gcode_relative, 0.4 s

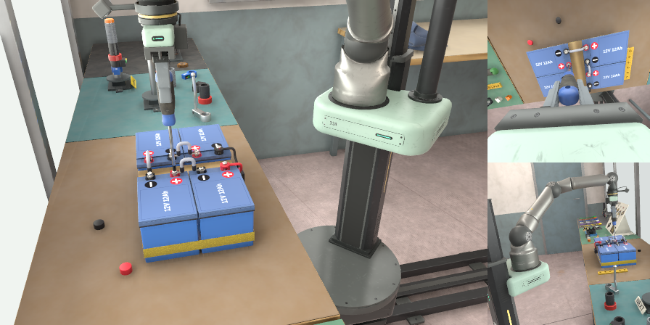R 628 -140 1045, 0 0 -100, -73 -68 0, 31. Camera 1133 392 1312, -70 -51 -50, -58 81 -1

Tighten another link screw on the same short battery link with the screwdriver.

G91 G1 X-1.6 Y0.0 Z-0.1 A0.1 B-0.1 C-50.5 S1.0
